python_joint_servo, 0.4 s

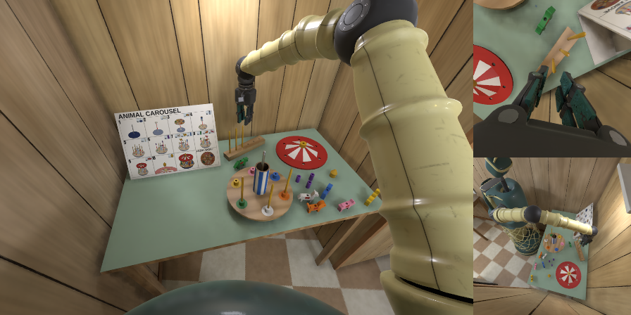R joints 122 1 31 66 -29 -63 61, 920 2 195, 0 0 -100, 51 86 0, 26. Torso joints 580. Base. Head 3 43. Camera 133 4 674, 73 3 -68, 5 -100 0
arm.servo_j([2.121, 0.014, 0.535, 1.144, -0.514, -1.103, 1.071])
arm.gripper.move(0.026)
torso.move(0.580)
base.move(0.000, 0.000, 0.000)
head.move(0.047, 0.749)

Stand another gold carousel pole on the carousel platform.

arm.servo_j([2.075, 0.001, 0.510, 1.153, -0.516, -1.041, 1.074])
head.move(0.048, 0.750)
